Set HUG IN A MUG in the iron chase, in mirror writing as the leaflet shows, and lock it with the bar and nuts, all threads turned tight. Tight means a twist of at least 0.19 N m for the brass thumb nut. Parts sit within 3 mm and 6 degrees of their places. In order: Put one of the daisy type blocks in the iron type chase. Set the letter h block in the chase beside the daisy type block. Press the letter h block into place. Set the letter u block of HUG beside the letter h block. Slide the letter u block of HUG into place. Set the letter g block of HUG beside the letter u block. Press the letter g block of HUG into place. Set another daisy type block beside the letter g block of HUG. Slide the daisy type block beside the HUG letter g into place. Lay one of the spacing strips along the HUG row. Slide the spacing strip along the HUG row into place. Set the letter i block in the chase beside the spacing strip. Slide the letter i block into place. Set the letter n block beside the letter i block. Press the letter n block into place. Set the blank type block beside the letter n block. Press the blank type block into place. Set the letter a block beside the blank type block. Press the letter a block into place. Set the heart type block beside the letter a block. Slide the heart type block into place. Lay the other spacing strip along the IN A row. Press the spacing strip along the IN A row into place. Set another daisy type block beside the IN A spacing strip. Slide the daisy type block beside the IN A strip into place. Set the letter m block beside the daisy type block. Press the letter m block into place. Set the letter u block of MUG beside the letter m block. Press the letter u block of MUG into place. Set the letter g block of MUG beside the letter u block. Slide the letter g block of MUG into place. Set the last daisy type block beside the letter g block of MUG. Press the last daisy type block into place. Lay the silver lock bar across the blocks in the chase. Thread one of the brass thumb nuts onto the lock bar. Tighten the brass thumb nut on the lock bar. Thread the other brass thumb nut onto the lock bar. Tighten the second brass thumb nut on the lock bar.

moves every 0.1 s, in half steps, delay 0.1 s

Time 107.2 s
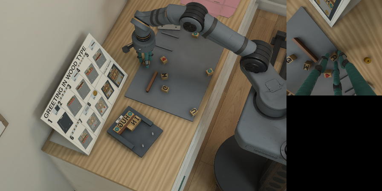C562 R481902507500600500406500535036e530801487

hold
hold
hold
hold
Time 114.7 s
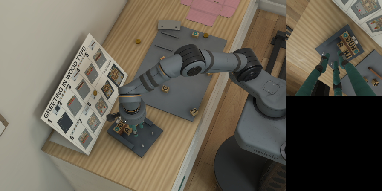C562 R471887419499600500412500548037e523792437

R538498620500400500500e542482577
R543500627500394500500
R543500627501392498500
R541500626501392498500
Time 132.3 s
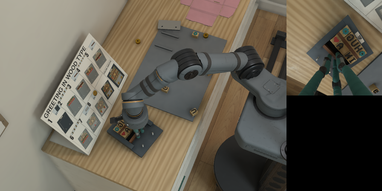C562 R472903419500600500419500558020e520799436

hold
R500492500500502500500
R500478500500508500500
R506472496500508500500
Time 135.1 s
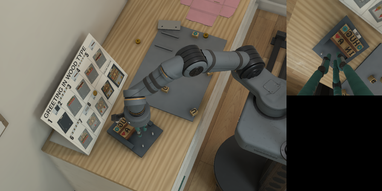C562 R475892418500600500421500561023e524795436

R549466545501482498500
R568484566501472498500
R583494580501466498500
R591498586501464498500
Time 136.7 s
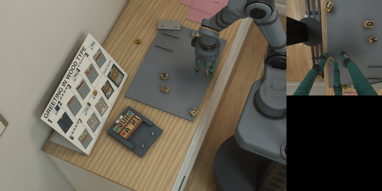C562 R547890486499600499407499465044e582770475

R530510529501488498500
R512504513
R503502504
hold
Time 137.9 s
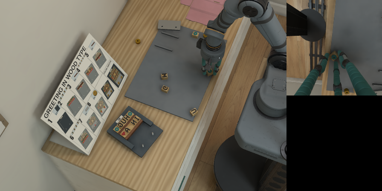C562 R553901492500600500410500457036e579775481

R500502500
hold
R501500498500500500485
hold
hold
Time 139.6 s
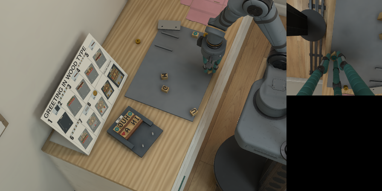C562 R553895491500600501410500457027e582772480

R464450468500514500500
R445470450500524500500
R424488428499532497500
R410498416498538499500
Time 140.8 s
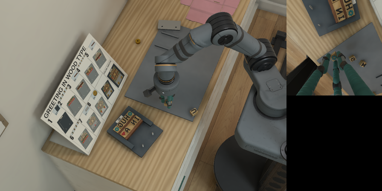C562 R502887444502600500406501534027e550778456

R415526421500538504500
R426524433500532504500e444544456
R449516454498522504500e461536471
R469510473499514502500
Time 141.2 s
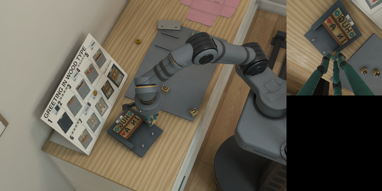C562 R484892427501600501419500558027e533788444

R485504490
hold
R500500500499500502500
hold
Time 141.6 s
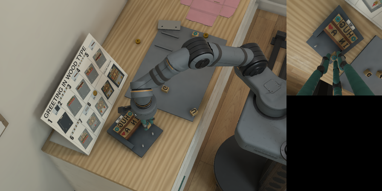C562 R481893425500600500421500562027e530791442

R500500500
hold
R499510502
R500520500
R500528500
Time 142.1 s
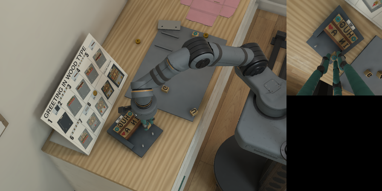C562 R481894425500600500421500562027e530791442

R500530500
R501524503
R503514504
R501506503
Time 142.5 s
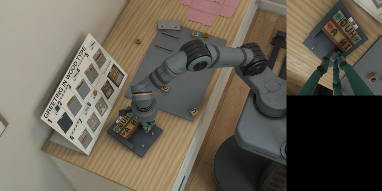C562 R481900425500600500421500562027e528794441

R501504503
hold
hold
hold
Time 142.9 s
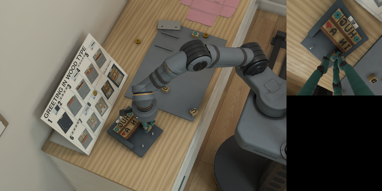C562 R481901426500600500421500562027e528794441

R500500500500500500510
R500500500500500500505
hold
hold
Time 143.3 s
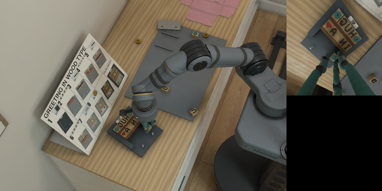C562 R481901426500600500421500562032e528794441

R500494500
R500482500
R507478495
R519484485
R535492475500500500514
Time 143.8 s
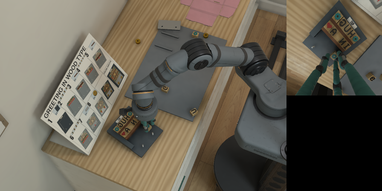C562 R482898425500600500421500562032e529792442

R550498467
R549506469
R532514476
R513520487
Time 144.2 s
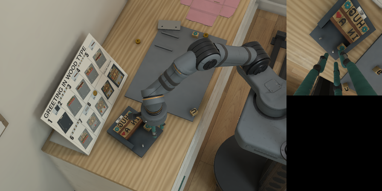C562 R491897419499600500421499562045e535789439

R498518495
R488512501
R481504506
R480500512
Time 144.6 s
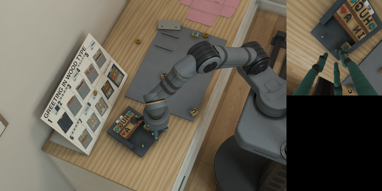C562 R492901417500600500421500562046e534791437

R481500515
R485500512
R489500508
R496500503
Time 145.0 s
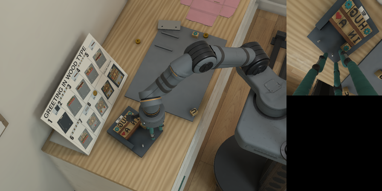C562 R488901420500600500421500562046e532792439

R504500496
R507500495
hold
hold
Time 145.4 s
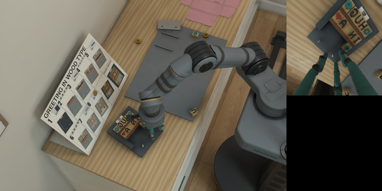C562 R488901420500600500421500562046e532792438

hold
R501478498
R500454500
R502440505500492500500
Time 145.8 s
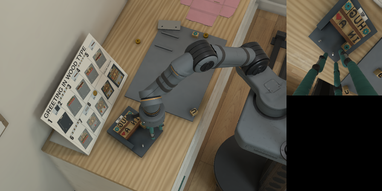C562 R488898419499600500421500561046e533791439

R504438511501480498500
R506454523501460498500
R506476537500438500500
R510490552500418500500
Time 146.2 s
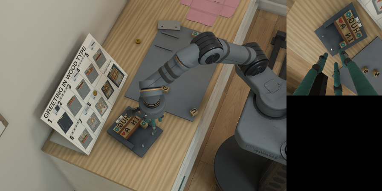C562 R489886423500600500409500542046e537784442

R510496559500404500500
R510500564500398500500
R510500564500396500500e517496538
R512500564501396498500e513500536
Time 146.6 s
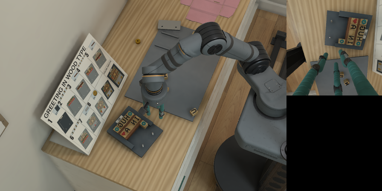C562 R492886437500600500404499470046e540781449

R512500564502396501500
R511502562502396501500
R511500562500396500500
R510500564501398498500
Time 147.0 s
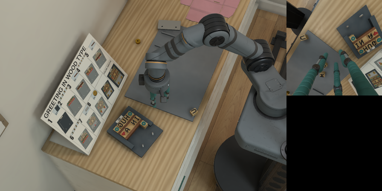C562 R494886450499600500455500411046e544780457

R510500564500396500500
R511500562500396500500
R511500562502396501500
R511504562502396501500
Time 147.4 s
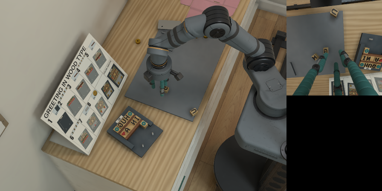C562 R497885464500600500532500405046e546779464

R512508564501398498500
R510516564501396498500
R509522561502398501500e506518532
R509524556502408501500
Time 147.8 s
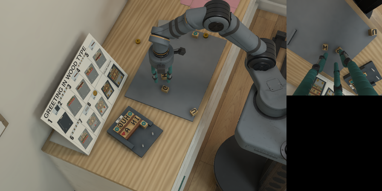C562 R500888478500600500590500456046e547780471

R510522547500420500500
R505516534500444500500
R503510520502466501500
R502504510502484501500
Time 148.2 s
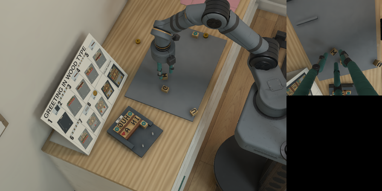C562 R501892488500600500600500507046e547783477

hold
hold
hold
R501512498
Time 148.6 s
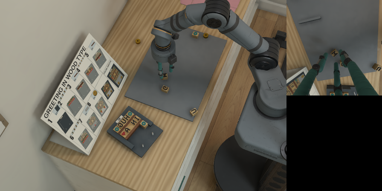C562 R501893488500600500599500511046e547784478

R501524498
R500534500
R500536500500500500490
R502528501
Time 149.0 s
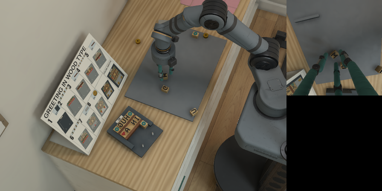C562 R501899488500600500599500511046e545786478

R500516500
hold
R500502500
R500500500
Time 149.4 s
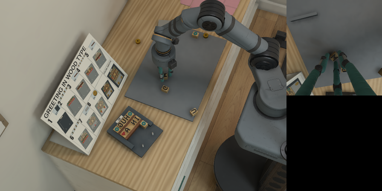C562 R502902488500600500599500511036e544788478

R500500500500500500485
hold
hold
hold
hold
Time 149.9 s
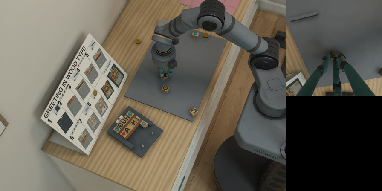C562 R502902488500600500599500511027e544788478

hold
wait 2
R500478500
R500454500
R500438496500506500500
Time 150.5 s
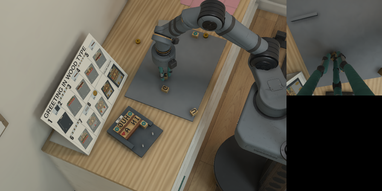C562 R501900488500600500599500511027e545787478

R498434490500516500500
R493450478500538500500
R487472464499560497500
R483490449499580497500
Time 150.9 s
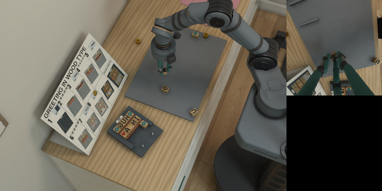C562 R501887486499600500600501496027e549780476

R479498440500594500500
R480500438500600500500e486508470
R480500438498604499500e485508472
R478500437497606501500
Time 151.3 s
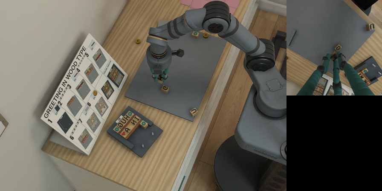C562 R496885474500600501575500434027e546780469

R476502436499604502500
R478500437500604500500
R480500438500604500500
R480500438500604500500
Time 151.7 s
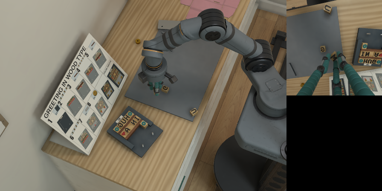C562 R491886460500600500505500400027e542781462

R480500438499604502500
R478500437499604502500
R478500437499606502500e483514467
R478504437498606499500e481516468
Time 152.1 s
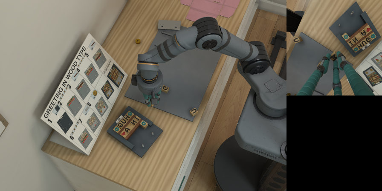C562 R487886446500600500432500427027e537782454

R480508438498604499500e477516466
R480516438500604500500e476522463
R478522437502602501500
R481524445499594502500
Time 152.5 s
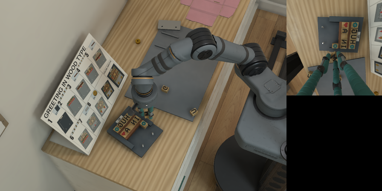C562 R482888432501600500400501499027e532787446

R483522453499580502500
R488516467499556502500
R494510481500534500500
R498504490500516500500
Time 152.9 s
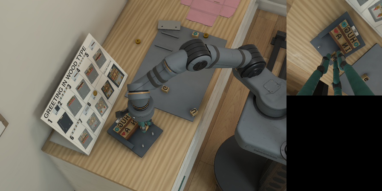C562 R478892422500600500417500555027e527791439

hold
hold
hold
hold
R499510502500502500500
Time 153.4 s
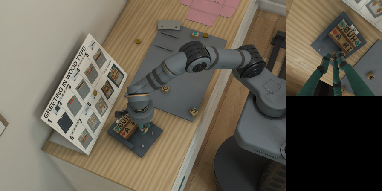C562 R478893421500600500421500561027e527792438

R499522502500504500500
R500528500
R500530500
R502524501
